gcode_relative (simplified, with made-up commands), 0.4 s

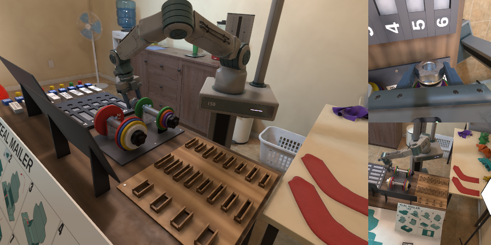R 205 -431 74, -8 21 -97, -88 45 17, 57. Base. Camera 1056 -22 471, -87 -16 -47, -22 97 7

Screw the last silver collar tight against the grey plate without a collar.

G91 G1 X-1.0 Y-2.6 Z1.1 A0.0 B0.0 C0.0 S72.3
M100 (base) -0.1 0.0 0.0
